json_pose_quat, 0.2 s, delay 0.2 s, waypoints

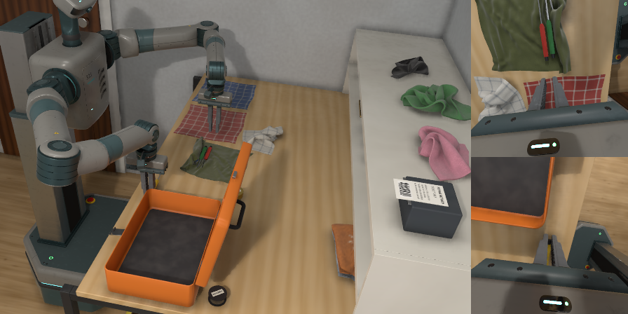R 423 -292 22, 0 1 -100, -100 0 0, 9. L 559 131 66, 0 -1 -100, -100 0 0, 17. Base. Camera 875 -1472 1068, -11 81 -57, 98 18 6
{"right": {"position": [0.423, -0.292, 0.022], "rotation": [0.002, -0.706, 0.708, 0.002], "gripper": 0.009}, "left": {"position": [0.559, 0.131, 0.066], "rotation": [0.001, 0.707, -0.707, 0.003], "gripper": 0.017}, "base": [0.000, 0.000, 0.000]}

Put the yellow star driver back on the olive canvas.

{"right": {"position": [0.440, -0.271, 0.048], "rotation": [-0.003, -0.709, 0.705, 0.003], "gripper": 0.000}}
